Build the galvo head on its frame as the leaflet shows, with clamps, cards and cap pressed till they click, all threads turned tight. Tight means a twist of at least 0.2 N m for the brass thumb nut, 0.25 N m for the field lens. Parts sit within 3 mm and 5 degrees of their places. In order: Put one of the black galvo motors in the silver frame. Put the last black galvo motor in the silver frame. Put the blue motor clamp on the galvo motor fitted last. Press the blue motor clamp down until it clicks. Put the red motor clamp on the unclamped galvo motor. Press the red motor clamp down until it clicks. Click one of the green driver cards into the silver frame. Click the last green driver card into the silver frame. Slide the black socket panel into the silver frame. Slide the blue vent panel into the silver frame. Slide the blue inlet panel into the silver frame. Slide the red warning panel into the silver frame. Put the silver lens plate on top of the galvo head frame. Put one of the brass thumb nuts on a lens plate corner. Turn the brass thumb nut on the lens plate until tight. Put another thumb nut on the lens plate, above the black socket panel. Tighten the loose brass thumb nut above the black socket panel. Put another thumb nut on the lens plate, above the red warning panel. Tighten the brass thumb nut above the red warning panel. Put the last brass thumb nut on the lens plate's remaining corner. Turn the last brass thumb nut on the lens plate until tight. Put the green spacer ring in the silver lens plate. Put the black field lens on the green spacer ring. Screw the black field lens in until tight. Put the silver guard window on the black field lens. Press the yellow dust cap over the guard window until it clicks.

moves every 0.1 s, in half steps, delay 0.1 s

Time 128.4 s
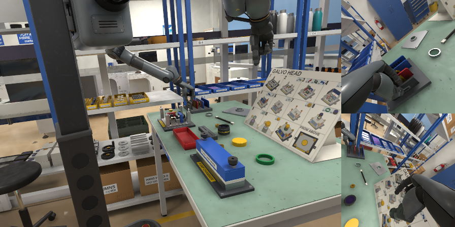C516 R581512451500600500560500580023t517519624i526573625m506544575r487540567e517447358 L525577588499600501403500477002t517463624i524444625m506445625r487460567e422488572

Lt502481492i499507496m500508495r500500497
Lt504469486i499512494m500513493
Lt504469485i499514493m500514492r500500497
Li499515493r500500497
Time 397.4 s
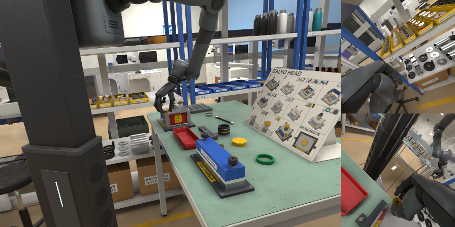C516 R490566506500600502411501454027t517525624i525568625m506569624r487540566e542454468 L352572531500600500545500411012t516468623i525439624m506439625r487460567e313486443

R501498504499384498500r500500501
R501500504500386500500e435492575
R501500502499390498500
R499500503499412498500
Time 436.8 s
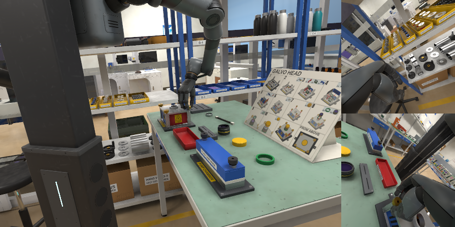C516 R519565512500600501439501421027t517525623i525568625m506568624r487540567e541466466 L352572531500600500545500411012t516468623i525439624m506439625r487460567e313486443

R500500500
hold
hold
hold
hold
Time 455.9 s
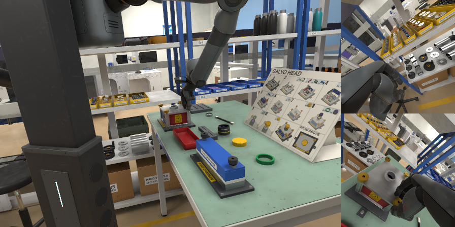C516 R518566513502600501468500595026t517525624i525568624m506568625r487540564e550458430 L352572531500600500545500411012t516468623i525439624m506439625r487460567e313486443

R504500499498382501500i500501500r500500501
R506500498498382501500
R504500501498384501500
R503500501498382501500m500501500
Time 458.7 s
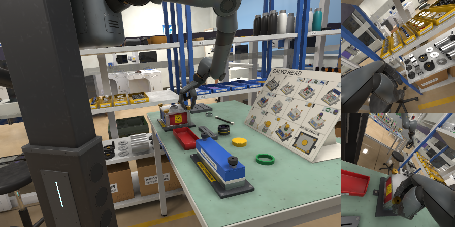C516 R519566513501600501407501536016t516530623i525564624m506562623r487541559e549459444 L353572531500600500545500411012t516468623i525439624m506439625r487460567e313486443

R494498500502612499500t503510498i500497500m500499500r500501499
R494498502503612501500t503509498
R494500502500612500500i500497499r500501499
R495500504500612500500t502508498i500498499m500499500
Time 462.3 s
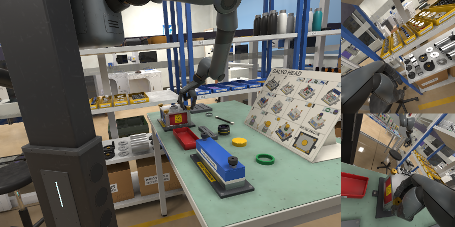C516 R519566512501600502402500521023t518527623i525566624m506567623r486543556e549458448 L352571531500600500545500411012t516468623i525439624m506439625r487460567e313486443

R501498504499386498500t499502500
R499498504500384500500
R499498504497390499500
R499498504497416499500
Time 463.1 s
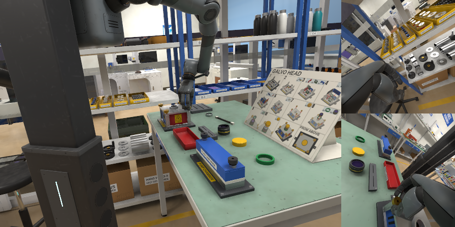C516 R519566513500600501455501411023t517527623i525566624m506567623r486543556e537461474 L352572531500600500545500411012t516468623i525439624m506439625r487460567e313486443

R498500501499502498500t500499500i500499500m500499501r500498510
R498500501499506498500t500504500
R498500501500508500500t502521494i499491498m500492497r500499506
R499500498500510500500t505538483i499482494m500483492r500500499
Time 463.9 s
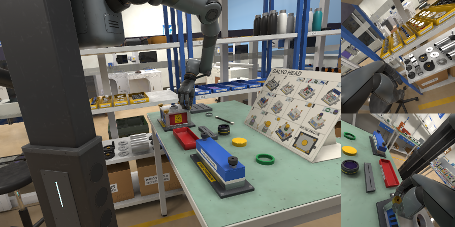C516 R519566513501600501439501421014t516532622i525564624m506563623r487541563e539461471 L352572531500600500545500411012t516468623i525439624m506439625r487460567e313486443

R494500495500606500500t504523491i499489497m500491497r500500497
R492500496500612500500t504517495i499492498m500495499
R492500496501614502500t503512497i500495499m500497500r500501497e531482417
R493500498501612502500t503509498i500497499m500499500
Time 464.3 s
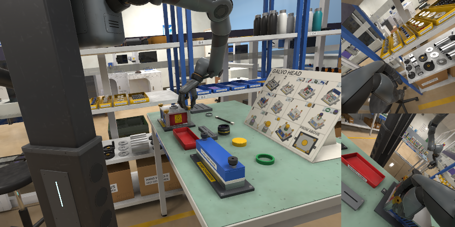C516 R519566513501600501404502472015t516531623i525564624m506563623r487541560e546461456 L353572531500600500545500411012t516468623i525439624m506439625r487460567e313486443

R494500500500612500500t502507498i500498499m500501500
R494500500500612500500t502505499i500499500m500502500r500501499
R494500500503612501500r500501500
R494500502502612499500t502510498i500497500m500498500
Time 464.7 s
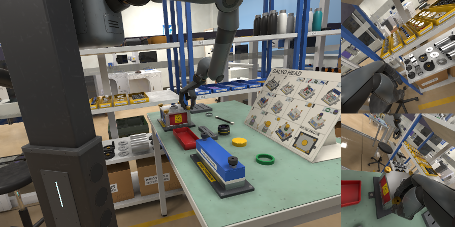C516 R519566513501600500420501560018t516529623i525564624m506564624r487542557e550456440 L352572531500600500545500411012t516468623i525439624m506439625r487460567e313486443

R494500502500614500500t503516495i500495498m500495498r500500501
R495500504500612500500
R497500505502612499500t503515496i500495498m500495498r500500499e492542480
R497498505501612497500t503515496i500494499m500494499
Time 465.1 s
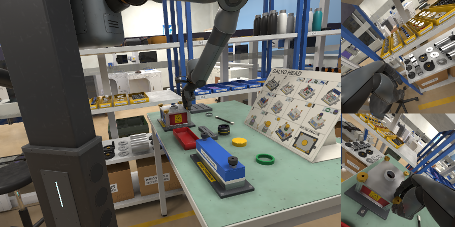C516 R519566512501600499490501600017t516530623i525563624m506564624r487542558e550460428 L352571531500600500545500411012t516468623i525439624m506439625r487460567e313486443

R497498505501614497500t503519494i499492498m500492498
R497498505500612500500t503520494e477572528
R499498504500610500500t503517495i499494498m500494497
R499500504499604498500t503513497i500495499m500495498e465576542
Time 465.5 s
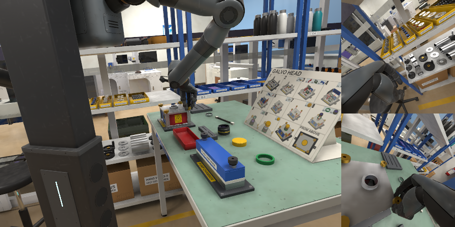C516 R519566513500600500559500581016t516530623i525563624m506564624r486542556e547472430 L352571531500600500545500411012t516468623i525439624m506439625r487460567e313486443

R499498503499582498500t503510498i500497500m500497499r500501500
R499498503499554498500t503508498i500498499m500498499
R499500503499528498500t502506499m500498499
Rt502504499i500498499r500499501
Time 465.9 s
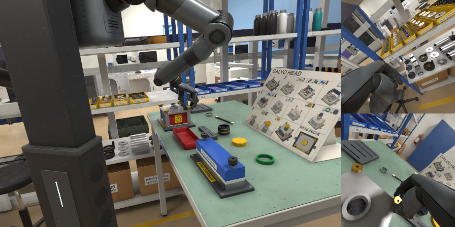C516 R518566513500600500596500528017t517530623i525564625m506565624r486543556e541484437 L352572531500600500545500411012t516468623i525439624m506439625r487460567e313486443

R501498502500502500500m500498500r500499502
Rt502506498i500497499m500496499
Rt501505499m500497499
R501500502500498500500t500502500i500499500m500499500r500500499
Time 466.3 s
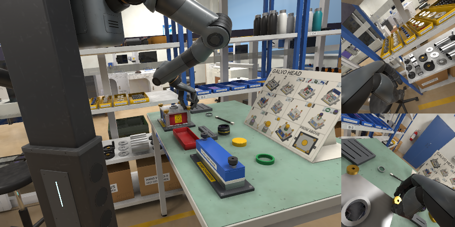C516 R519566513500600500598500520018t517530623i525564624m506565625r487542558e540486437 L352572531500600500545500411012t516468623i525439624m506439625r487460567e313486443

R499500503500492500500t500499500i500501500m500501500
R498498501500476500500t500499500i500502500m500502500
R498500501500458500500t500498500i500503500m500503500e519468488
R500502500500430500500t500498500i500503500
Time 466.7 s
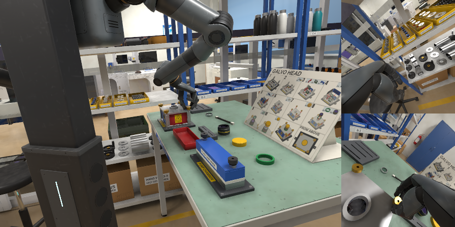C516 R518566513500600500596500528021t517529624i525565624m506567625r487542557e541484436 L352572531500600500545500411012t516468623i525439624m506439625r487460567e313486443

R500500500500402500500i500501500m500502500
R499500496500388500500t500498500i500501500m500501500r500499503e534418460
R498500494501386502500t500498500
R501500496501384502500m500499500
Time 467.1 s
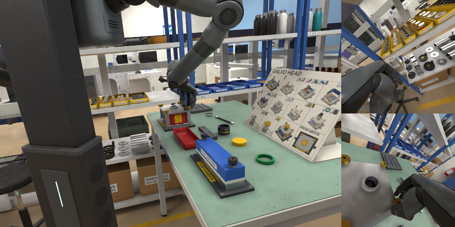C516 R518566513502600499551500586026t517526624i525567624m506569625r487542558e547471430 L352572531500600500545500411012t516468623i525439624m506439625r487460567e313486443

R501500496501384502500r500500503
R501500496501384502500r500499504
R501500497501384502500
R504500499501384502500r500499504e504474561
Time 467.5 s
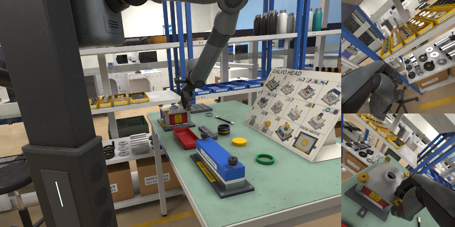C516 R518566513502600500479500598026t517525624i525568624m506568625r487541562e550460428 L352572531500600500545500411012t516468623i525439624m506439625r487460567e313486443

R504498499498384501500m500501500r500500503
R504500499498386501500e493508571
R504500501498386501500
R504500499498384501500
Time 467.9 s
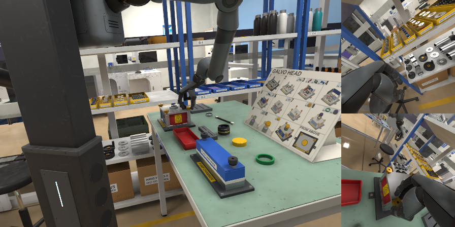C516 R518566512501600502408500539027t517525624i525568624m506569625r487540566e550457442 L352572531500600500545500411012t516468623i525439624m506439625r487460567e313486443

R503500501497382499500
R501500502497384499500
R501500504498384501500e461506590
R501500504498386501500r500500501
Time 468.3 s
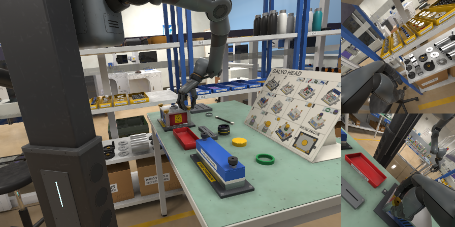C516 R519566512500600502410501456027t517525624i525568624m506569625r487540566e545461459 L352572531500600500545500411012t516468623i525439624m506439625r487460567e313486443

R501498504499392498500
R501500502499414498500
R501500502499442498500
R498500501499470498500
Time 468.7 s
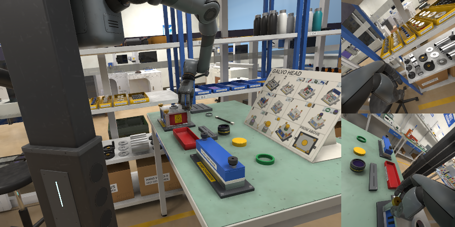C516 R519566513500600502456501410027t517525624i525568624m506569625r487540567e537460474 L352572531500600500545500411012t516468623i525439624m506439625r487460567e313486443

hold
hold
hold
R500500500500504500500t500505500i500497501m500495500
R500500500500506500500
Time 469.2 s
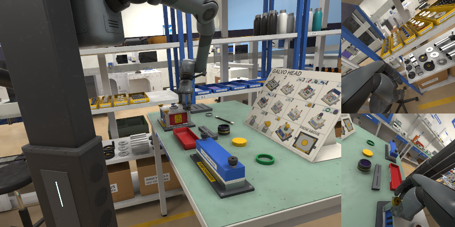C516 R519566513500600501468501405027t517525624i525568624m506569625r487540567e536460476 L352572531500600500545500411012t516468623i525439624m506439625r487460567e313486443

R500500500501506502500t500505499i500499500m500497499
R500500500501510502500t502518494i499492497m500493496r500500498
R499500498500522500500t500502500i500499500m500499500r500499500
R499500498500540500500t500504499i500497500m500498500
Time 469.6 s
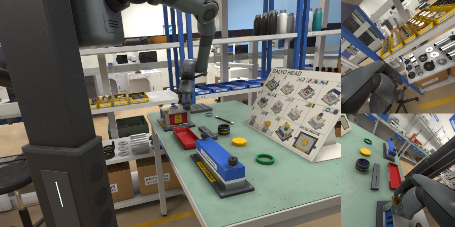C516 R519566513500600502464501407020t517528624i525565625m506565624r487540567e537460475 L352572531500600500545500411012t516468623i525439624m506439625r487460567e313486443

R499500496500568500500t502514496i499493498m500494498r500500498
R499500496500594500500t503525492i499487496m500489496r500500497
R497500497500606500500t503520494i499490497m500492497
R497500497501610502500t503517495i499492498m500495498r500500497e536488426
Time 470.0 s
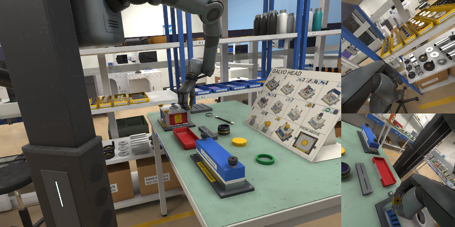C516 R519566513501600501424502435016t516530623i525563624m506562623r487540565e541462467 L352572531500600500545500411012t516468623i525439624m506439625r487460567e313486443

R495500497501610502500t503513497i500495499m500497499r500500497
R495500497500612500500t503509498i500496499m500499500
R493500498500614500500t503506498i500498499m500499500r500500497
R494500500503610501500t502505499m500501500
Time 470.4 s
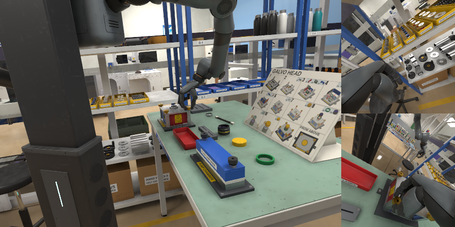C516 R519566513501600501401501511017t516529623i525563625m506562624r487540561e548459451 L352572531500600500545500411012t516468623i525439624m506439625r487460567e313486443

R494500500503610501500t502504499i500499500r500501498
R494498500500612500500t502506499r500502499
R494498502500612500500t503510498i500498500m500498500
R495500504502612499500i500497499m500497499r500501499
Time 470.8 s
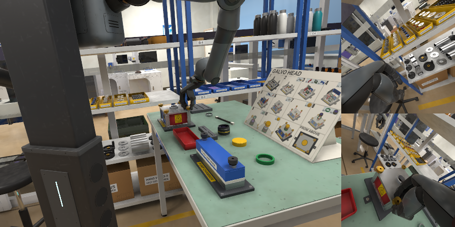C516 R519566513501600500440501580019t516528623i525563624m506564624r487541559e551456435 L353571531500600500545500411012t516468623i525439624m506439625r487460567e313486443

R497498503502612499500t502511498i500497499m500496499r500501498
R497498503502612499500t502508498m500497499e490546486
R497500505501612497500t502507498
R497498505499612498500t502505499i500498500m500498500r500500501
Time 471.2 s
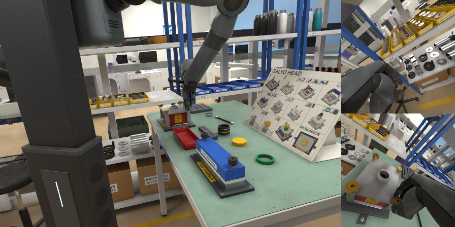C516 R519566513500600500518500598018t516529623i525563624m506564624r486542557e549463427 L352571531500600500545500411012t516468623i525439624m506439625r487460567e313486443

R499498504499612498500t503505499i500499500m500499500r500499502e476574530
R499498503499604498500r500499503
R498500501499582498500t501504499
R498500501499554498500t501503500r500500502
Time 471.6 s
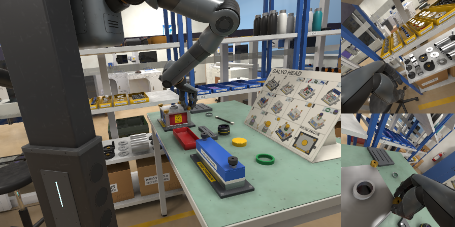C516 R519566513500600500583501556018t517529623i525563625m506565625r487542559e544478432 L352572531500600500545500411012t516468623i525439624m506439625r487460567e313486443

R500500500499528498500i500501500r500500502
Rr500499502
Rt500502499r500499502
Ri500499500
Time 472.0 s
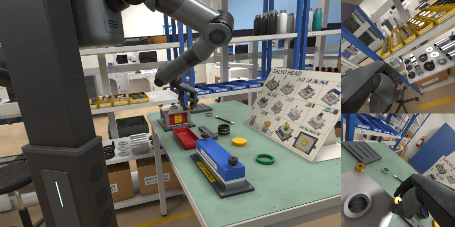C516 R518566513500600500595500533019t518529624i525564625m506565625r487541561e541484435 L352572531500600500545500411012t516468623i525439624m506439625r487460567e313486443

Rm500498499r500500502
Rt499503500i500498500m500497499
Rt499502500i500499500m500498500r500500501
R500500500500496500500t500501500i500501500m500500501r500500499
R500500500500494500500t500499500i500502500m500501500
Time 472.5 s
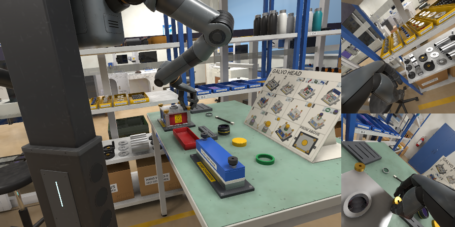C516 R519566513500600500594500533019t518528624i525564625m506565625r487541564e541484435 L352572531500600500545500411012t516468623i525439624m506439625r487460567e313486443

R499500498500492500500t500498500i500502500m500502500e505490503
R500500500500486500500t500497500i500503500m500503500
R500500500500476500500m500503500
R498500501500454500500i500503500r500500501
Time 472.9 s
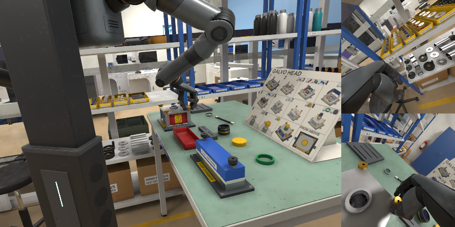C516 R518566513500600499591500541024t518526624i525567625m506568626r487541562e542482435 L352572531500600500545500411012t516468623i525439624m506439625r487460567e313486443

R500498500500428500500t499499500i500501500m500501499r500500502
R499498498501410502500r500500503e528432468
R499500498501402502500r500500503
R499500498501400502500
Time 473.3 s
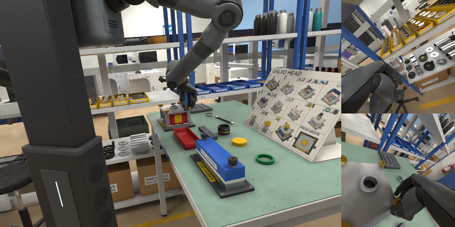C516 R518566513501600499556500583027t517525624i525569625m506569625r487541565e547472430 L352572531500600500545500411012t516468623i525439624m506439625r487460567e313486443

R499500498501402502500
R501498497501418502500e510456499
R501498497501442502500
R500500500501466502500
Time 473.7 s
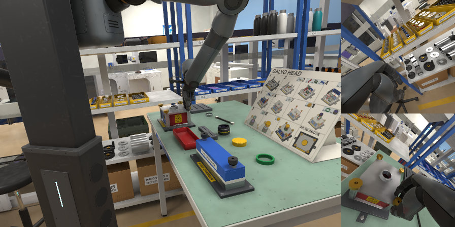C516 R518566513502600500500500600027t517525624i525569625m506569625r487541566e550461427 L352572531500600500545500411012t516468623i525439624m506439625r487460567e313486443

R500500500
R503498501500496500500
R500498500
R500500500
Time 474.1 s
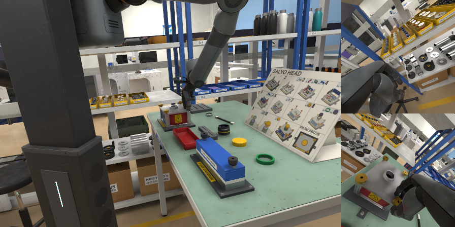C516 R518566513501600500484500599027t517525624i525568625m506569625r487541566e550460428 L352572531500600500545500411012t516468623i525439624m506439625r487460567e313486443

R500500500500502500500t500506500i499494500m500495500
R500500500500506500500
R498500501500508500500i499494500m500495500
R499500503500506500500t500505499i500497499m500498499
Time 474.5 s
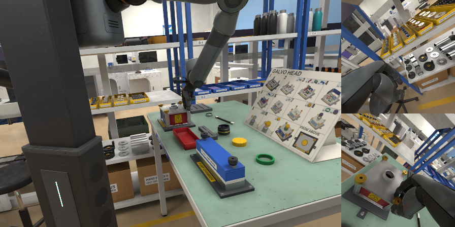C516 R518566512501600500487500599019t517528624i525564625m506565625r487541566e550460428 L352572531500600500545500411012t516468623i525439624m506439625r487460567e313486443

R501500502500512500500t501517495i499492497m500493497r500500498
R500500500500520500500t503527489i499488495m500489494r500500497
R501500502500538500500t503528489i499488496m500488495
R503498501500562500500t504529488i499486495m500486494r500500497
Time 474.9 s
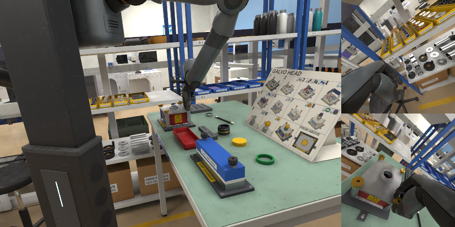C516 R518566512501600500496500600015t516530623i525561624m506564624r487541565e550461427 L352572531500600500545500411012t516468623i525439624m506439625r487460567e313486443

R505498503502576499500t506533485i499484494m500483493r500500497e493532504
R505498503501580497500i499485494
R506498500499572498500t507530487i499487495m500484493r500500497
R508498498497550499500t508527489i499490496m500486494
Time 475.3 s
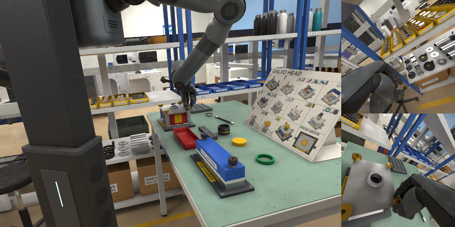C516 R518566513500600500550500586014t513531623i525559624m506565625r487541561e548468428 L352572531500600500545500411012t516468623i525439624m506439625r487460567e313486443

R507498496499530498500t508524492i499492497m500487495r500501497
Rt509521494i499494498m500489496
R507500496t509519494i500495498r500501498
R507500496t509517495r500501499 L502498499
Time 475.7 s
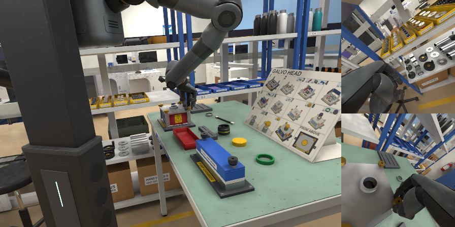C516 R518566513501600500565500576015t513531623i525560624m506565625r487542558e546473429 L352572531500600500545500411012t516468623i525439624m506439625r487460567e313486443

Rt508516495i499495498m500490496r500501499
R508500498498506501500t507517495i499493498m500489496
R506500498498516501500t507521493i499491497m500488495 L501500497
R505500496500530500500t508524492i499489497m500487495
